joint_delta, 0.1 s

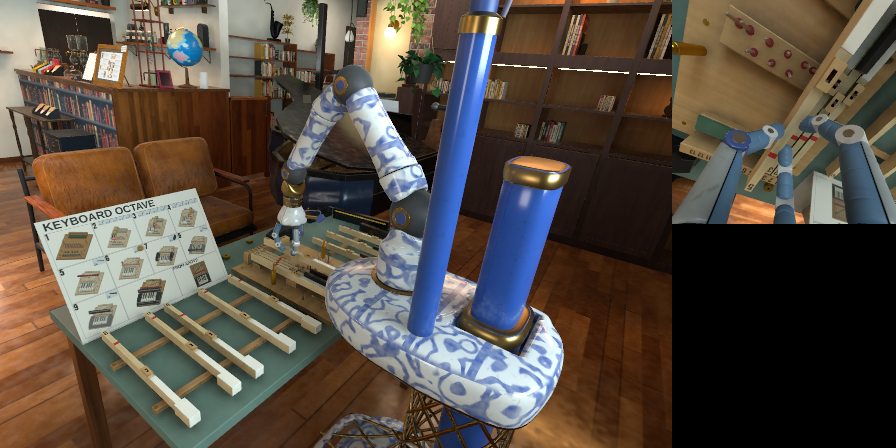R joints 7 35 2 114 -2 31 -94, 481 -41 100, 0 0 -100, -1 100 0, 24, tips 0 -8 146, 22 14 146, -21 14 146. Torso joints 575. Base. Camera -282 758 650, 55 -74 -38, -78 -62 8

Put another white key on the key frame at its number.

R494517497496494491503485t500514492i496490497m503490497
